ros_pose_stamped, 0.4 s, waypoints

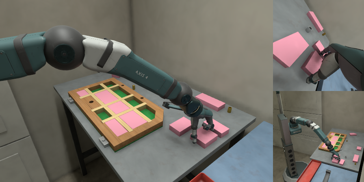R 335 -712 26, -18 -14 -97, 61 -79 0, 61, tips 15 -5 124, 15 98 125, 6 44 74. Base. Camera -225 -505 524, 88 7 -48, 5 -100 -5
pose: {position: {x: 0.3347, y: -0.7115, z: 0.0255}, orientation: {x: 0.939, y: 0.323, z: -0.109, w: 0.037}}
gripper: {position: 0.0610}
thumb: {thumb_x: 0.0151, thumb_y: -0.0050, thumb_z: 0.1240}
index: {index_x: 0.0149, index_y: 0.0982, index_z: 0.1253}
middle: {middle_x: 0.0064, middle_y: 0.0437, middle_z: 0.0738}
base: {forward: 0.0000, left: 0.0000, turn_left: 0.000}

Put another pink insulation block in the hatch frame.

pose: {position: {x: 0.3350, y: -0.7118, z: 0.0258}, orientation: {x: 0.939, y: 0.322, z: -0.110, w: 0.038}}
gripper: {position: 0.0517}
thumb: {thumb_x: 0.0151, thumb_y: 0.0020, thumb_z: 0.1240}
index: {index_x: 0.0149, index_y: 0.0932, index_z: 0.1253}
middle: {middle_x: 0.0064, middle_y: 0.0438, middle_z: 0.0740}
